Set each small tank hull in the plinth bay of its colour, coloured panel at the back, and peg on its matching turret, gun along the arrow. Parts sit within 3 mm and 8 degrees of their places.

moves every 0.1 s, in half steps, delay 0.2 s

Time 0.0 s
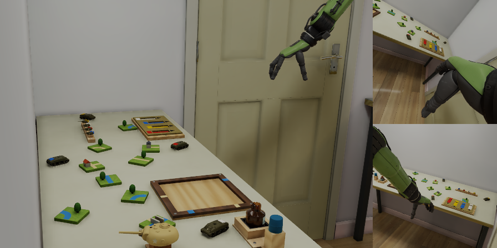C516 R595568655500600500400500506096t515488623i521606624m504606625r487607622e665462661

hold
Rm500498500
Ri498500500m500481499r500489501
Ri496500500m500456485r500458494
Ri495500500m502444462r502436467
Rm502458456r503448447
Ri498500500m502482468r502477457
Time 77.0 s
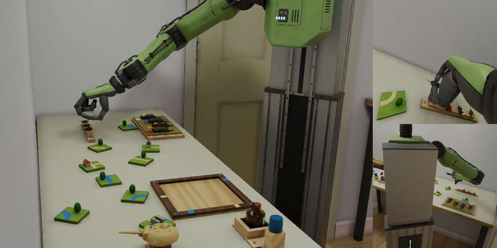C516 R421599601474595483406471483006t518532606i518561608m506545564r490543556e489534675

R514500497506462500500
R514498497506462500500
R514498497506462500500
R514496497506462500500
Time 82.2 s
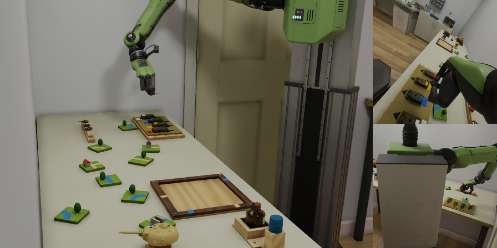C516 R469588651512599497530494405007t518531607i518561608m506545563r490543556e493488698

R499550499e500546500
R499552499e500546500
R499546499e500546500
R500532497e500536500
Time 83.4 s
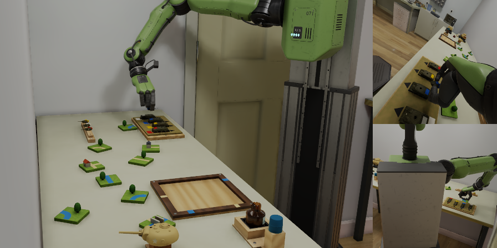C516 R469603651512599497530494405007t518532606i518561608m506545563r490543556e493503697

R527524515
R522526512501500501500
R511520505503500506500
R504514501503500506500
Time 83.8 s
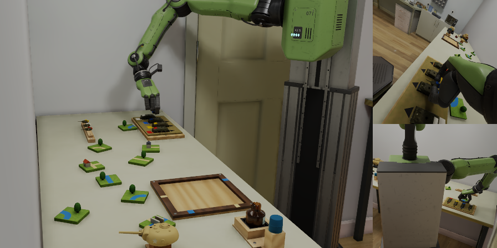C516 R474607653513599497530493405007t518532606i518561608m506545563r490543556e494504699

R501510499502500504500
R500504500
hold
hold
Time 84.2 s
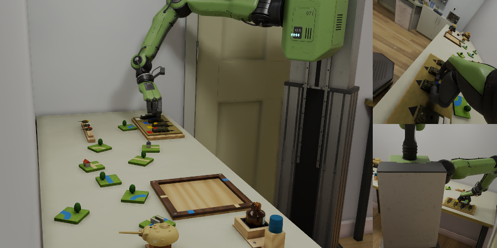C516 R474610654510600499531496405007t518532606i518561608m506545563r490543556e494505700

hold
R501502499501500501500
R501504499
R501504499500500503500
R500504500500500503500
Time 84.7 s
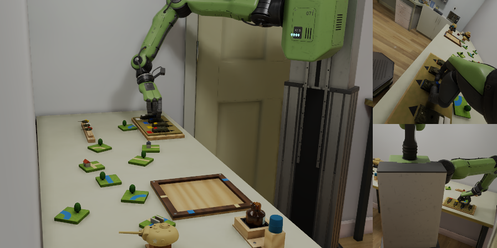C516 R474610654509600499531496405007t518532606i518561608m506545563r490543556e494505700

hold
R500502500
hold
hold
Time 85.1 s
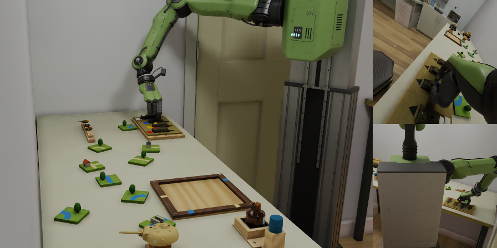C516 R474611654508600499531497405007t518532606i518561608m506545563r490543556e494505700

Rt499502500i500497499
Rt500500501i500499500
Rt500498500i500502500
Rt500498500
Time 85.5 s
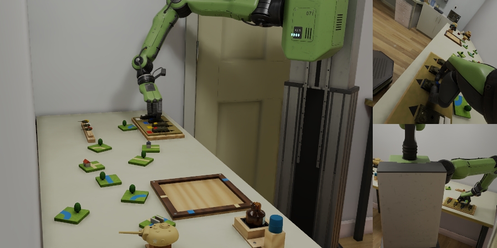C516 R474611654508600499531497405007t518532606i518561608m506545563r490543556e494505700

hold
hold
R499498499
R500494497500500497500
R498490496i500501500m500499502r500499502
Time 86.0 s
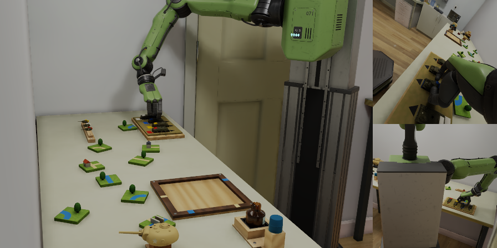C516 R474611654508600500531497405010t518530606i518563607m506545563r490543556e494505700

R499490499498498496500m500498506r500498506
R503488500497498494500t500505500i500495500m500498511r500497510
R507488501496498493500i500495500
R507490501497498494500
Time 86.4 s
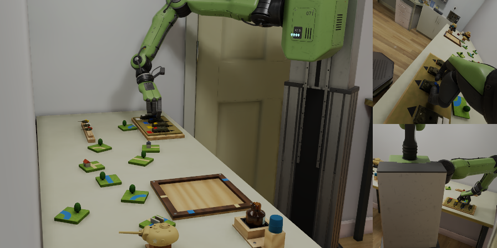C516 R474609653510599499531496405009t518530606i518564608m506544565r490542558e493505699

Rt500502500i501495500
hold
R500502500t500502500i501495500
R500506500501500501500t500502500i501495500
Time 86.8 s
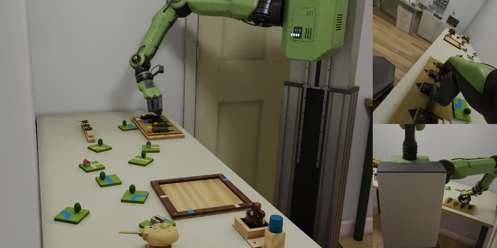C516 R475608653514599497532493406001t518535606i518559608m506543574r490540566e494505700

R503508500502502504500t500503500i500495500
R501508499502502504500t500503500i500497500
R500508500502502504500t500503500
R500510500502502504500t500503500
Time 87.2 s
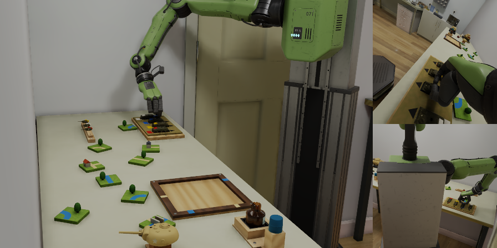C516 R475609653512599498532494405000t518537606i520552608m506543574r490540566e494505700

R501512501502502504500t500499500i500499500
R501512501t500502499i501497499m500500498r500500498
R501508501501500501500t500504498i501495498m500500497r500500497
Ri501495498m500500497
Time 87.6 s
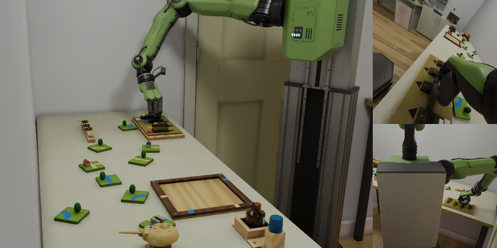C516 R475610653509600499530496405000t518539606i519551607m506543574r490540566e494505700

Rm500500497r500500497
Rm500500497r500500497
Rm500500497
R501500501500500497500t500505499m500500497r500500497
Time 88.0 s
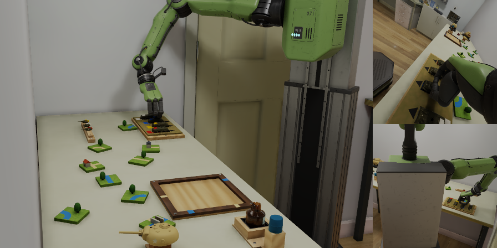C516 R475610653509600499531496405000t518539605i521550606m506543570r490540563e494505700

R500494503498498496500t500504499i500497498m500500499r500500499
R500488503498496493500t500498501i499503500m500500502r500500502
R497478497496498493500t499492501i498511501m500500506r500500506
R488468489491502495500t499489502i498515501m500500506
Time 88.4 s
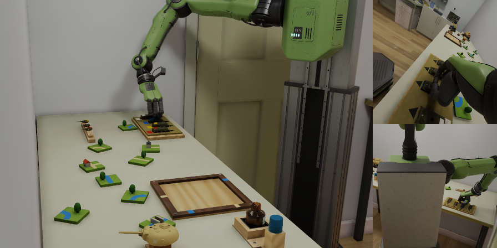C516 R475610653510599499531496405000t518539605i521550607m506543567r490540559e494505700

R478466482491510497500i497512501m500500505r500500504
R473474480496516499500t500496500i498506500
R474488481500520503500
R480502486503518506500
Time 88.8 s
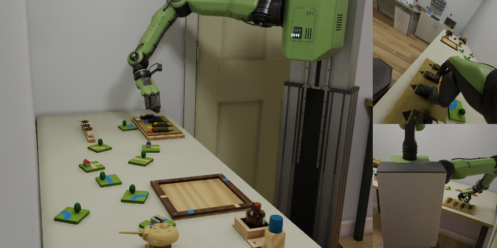C516 R472604651514599494529490405009t517529607i518564608m506543573r490540565e494505700

R488508492506514506500
R493508496504510504500
R496506496503506503500
hold
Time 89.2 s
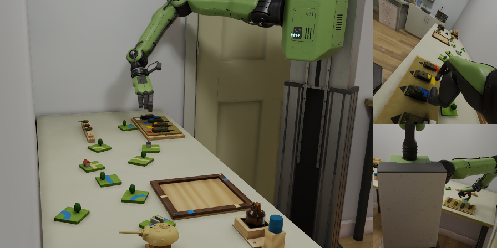C516 R468603648511599494517492402011t517529606i517565608m506543574r490540566e494504701

hold
hold
B501500505
B505500519
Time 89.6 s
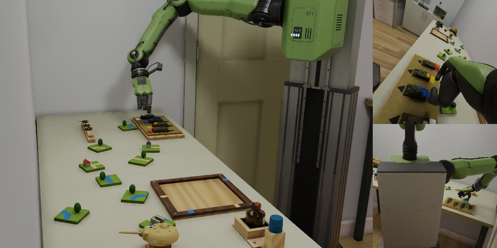C516 R467604648510599495515494401011t517529606i517565608m506543574r490540566e494504701

B510500538
R500500494 B514501551
B514501553
R501500496 B511500543
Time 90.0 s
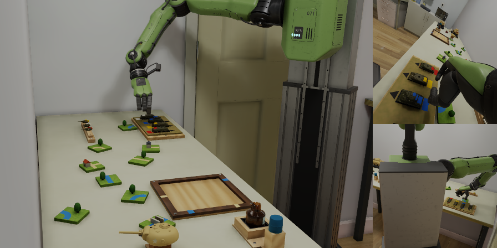C516 R467604639510599495519493402011t517529606i517565608m506543574r490540566e491504693

B506500524
R502498507
R499500507
hold
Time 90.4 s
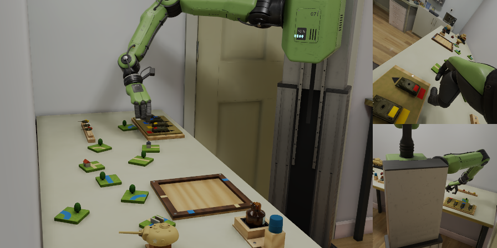C516 R467604615511599497532494405011t517529606i517565608m506543574r490540566e485504673

hold
hold
hold
R500498500
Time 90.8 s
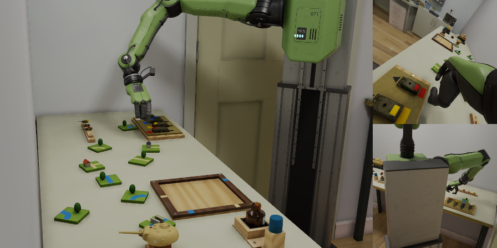C516 R467604617510599497531494405011t517529606i517565608m506543574r490540566e485504673

R493494493497506500500
R485488486496512502500
R477484481493516502500
R468478475492522503500
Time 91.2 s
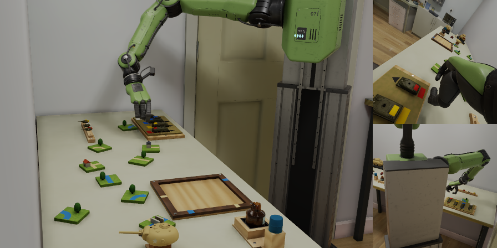C516 R466604616510599496530493405011t517529606i517565608m506543574r490540566e485504674

R464478474489528503500
R460480473489532503500
R457482476487536505500
R457486479487536505500
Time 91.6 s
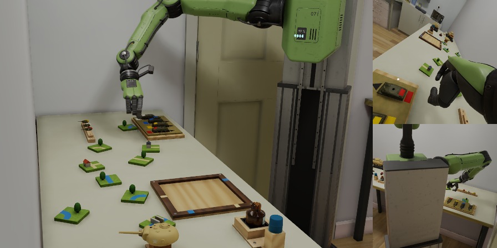C516 R460600611507599488515488402011t517529606i517565608m506543574r490540566e486505677

R461490483487536505500
R463494487487536505500
R466498490489538503500
R466500492489538503500
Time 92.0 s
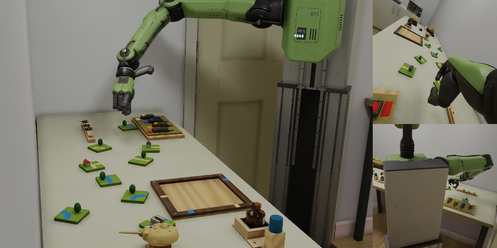C516 R451596606500598479489479403011t517529606i517565608m506543574r490540566e487509683

R467502497489538503500
R469502498489536503500
R470502499489536503500
R472504501489538503500
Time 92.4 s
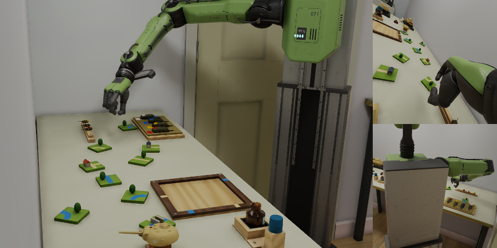C516 R443596605491596472464471411011t517529606i517565608m506543574r490540566e490515687

R472504504490538502500
R473504505490538502500
R475504506490538502500
R476506508492538500500
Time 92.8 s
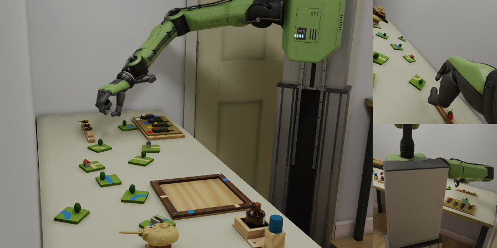C516 R436597605482593469442464427011t517529606i517565608m506543574r490540566e493524691

R478504509492536500500
R479504508490538499500
R480502509491538497500
R480502509493538499500
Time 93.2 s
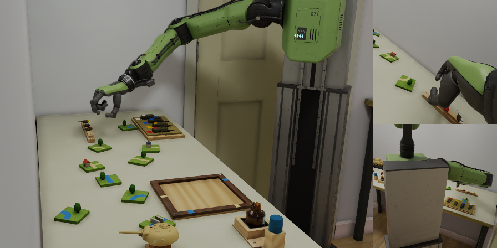C516 R431598607473591469425459448011t517529606i517565608m506543574r490540566e496533693

R479502510493538499500
R481502512493538496500
R481500512493538496500
R483498512493538496500
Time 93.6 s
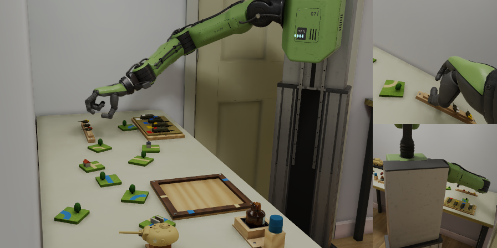C516 R426598609466590472413458474011t517529606i517565608m506543574r490540566e499543691

R486498512494536494500
R486498512494536494500
R486496515493538493500
R486496515494538492500
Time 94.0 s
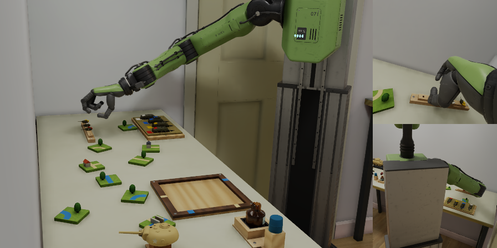C516 R423599612462590477408461501011t517529606i517565608m506543574r490540566e501551686

R489498514494538492500
R492498514494536492500
R492498517495536490500
R493500519494536489500
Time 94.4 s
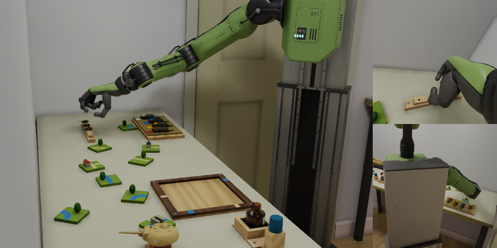C516 R420599615462591483410468529011t517529606i517565608m506543574r490540566e502557679

R496504516494536489500
R498504517494536489500
R500508517493536487500
R502510516494536486500
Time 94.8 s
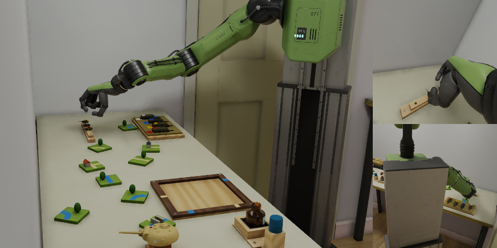C516 R419599619466593489419477553011t517529606i517565608m506543574r490540566e501560671

R503514514494536486500
R503516514495532487500
R506516514495528490500
R506514511497524492500
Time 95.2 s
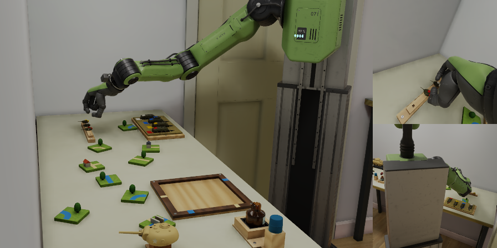C516 R419601622472596492434487574011t517529606i517565608m506543574r490540566e501561662

R506510508498518493500
R504508504498512496500
hold
hold
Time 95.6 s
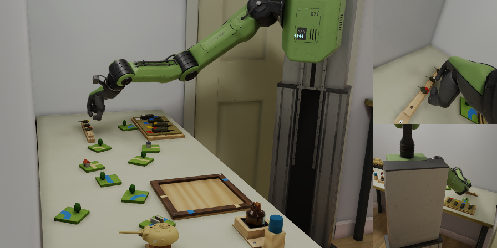C516 R421605624478597494448493585011t517529606i517565608m506543574r490540566e500561656

hold
R496504496499500499500
R491510492497498497500
R485518486496498496500
R484524485493496496500
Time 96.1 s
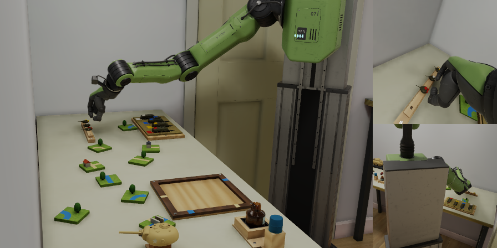C516 R420606624478597494450495586011t517529606i517565608m506543574r490540566e500561655

R488526489494496497500
R494522494
R499518499497498500500
R499514499
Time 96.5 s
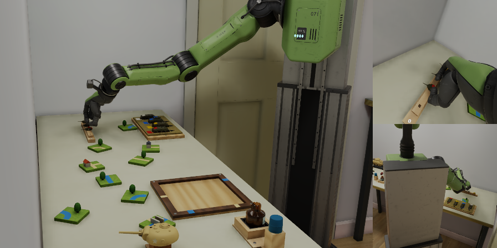C516 R418610621482598489447499585011t517529606i517565608m506543574r490540566e500560650

R500512500499498501500
R500510500
hold
hold
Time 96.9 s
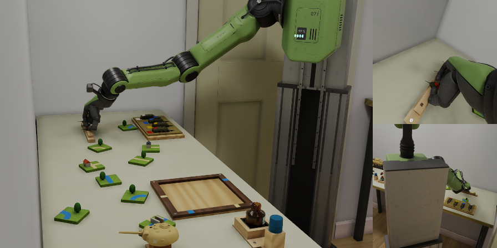C516 R417614621481598488446500584011t517529606i517565608m506543574r490540566e500561650

Rt500504500i500496500
Rt500505500
Ri501495500
Rt500498500i501495500
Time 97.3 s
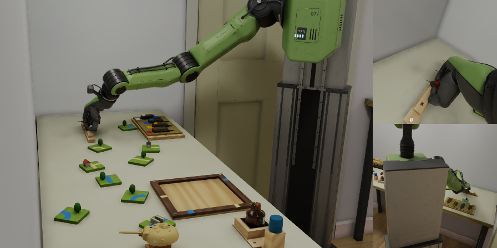C516 R417614621481597488446500584008t517530606i518564608m506543574r490540566e500561650

Rt500498500i500499500
R500502500t500501499i500498499m500500499r500500499
Rt500505498i500497498m500500497r500500497
Rt501506498
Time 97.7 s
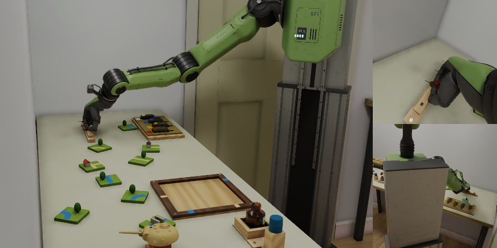C516 R417614621481597488446500584007t517529606i518560608m506543574r490540566e500561650

Ri501495498m500500497r500500497
Rm500500497r500500497
Rm500500497
Rm500500497r500500497
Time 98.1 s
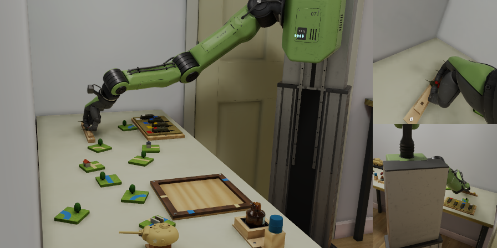C516 R417614621481597488446500584006t518531606i518561608m506543571r490540563e500561650

hold
R499500501m500500497r500501497
R499494501
R499486499i501494497m500500497r500501498
R497474497500498503500
